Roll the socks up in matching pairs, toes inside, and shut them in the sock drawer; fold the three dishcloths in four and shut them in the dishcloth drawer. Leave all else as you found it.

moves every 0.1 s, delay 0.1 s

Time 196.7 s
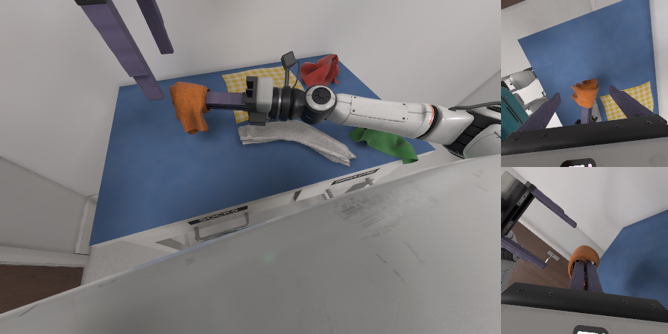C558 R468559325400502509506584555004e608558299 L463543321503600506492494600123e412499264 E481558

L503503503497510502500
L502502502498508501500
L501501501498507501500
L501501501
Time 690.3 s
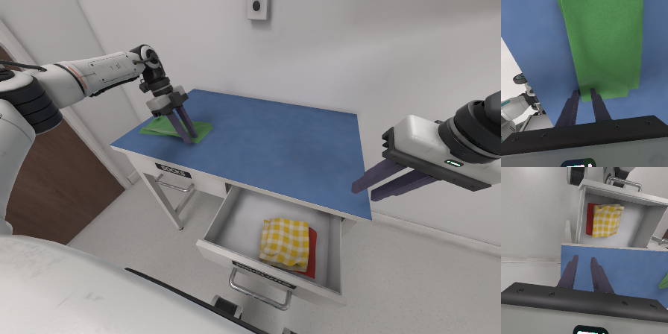C545 R562576300488596526408479532031e626529235 L446599376529595490533500595029e408532310 E520546

L500502500500500500496
hold
L500503501499500500496
L501503502
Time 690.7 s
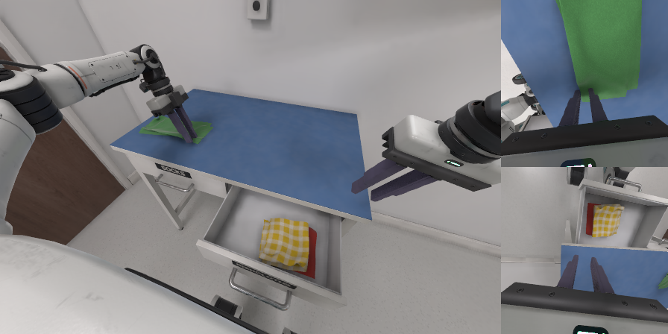C545 R562576300488596526408479532031e626529235 L446599376529595490532500595021e408532310 E520546

L501503503500500500496
L501503504
L501503504500500500496
L501503504
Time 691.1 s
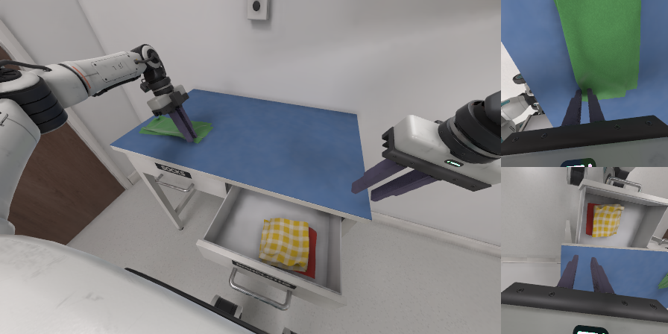C545 R562576300488596526408479532031e626529235 L447599377530595490533500595015e410533311 E520546

L501503504501500500497
L501503503
L501503503500500500497
hold
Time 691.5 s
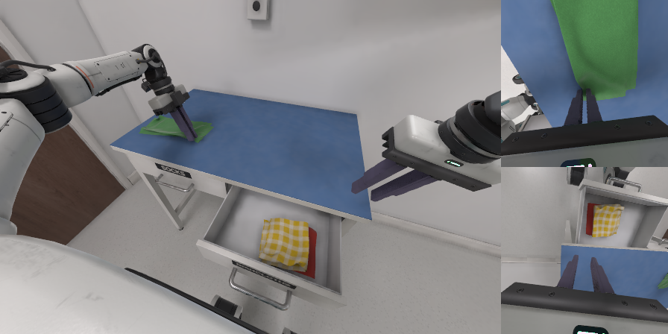C545 R562576300488596526408479532031e626529235 L447599377530595490533500594009e411533311 E520546

L499503501500500501497
hold
hold
hold
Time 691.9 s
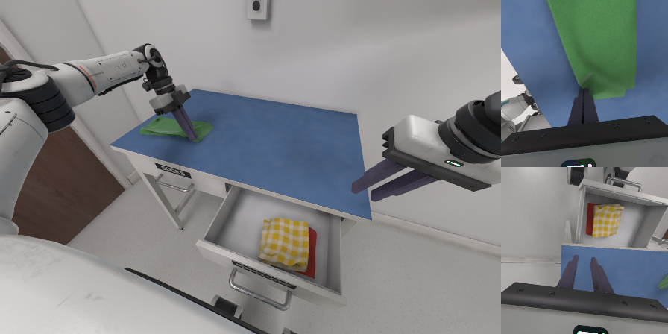C545 R562576300488596526408479532031e626529235 L447599378529595489533500594001e412533312 E520546

hold
L499503500500499500505
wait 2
L498502500
hold
L499501500
L499500500
L499499500
L500498499
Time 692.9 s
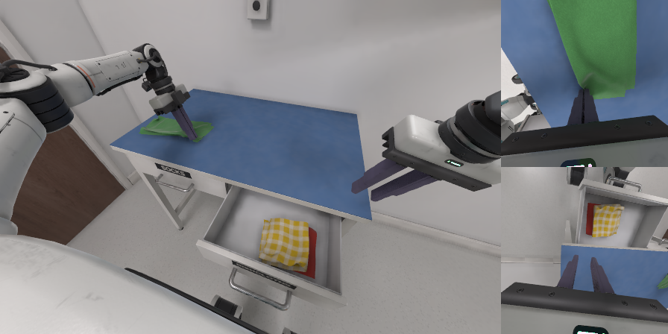C545 R562576300488596526408479532031e626529235 L447599378530595490532500595002e411533311 E520546

L502498497
L503498497
L502498498
hold
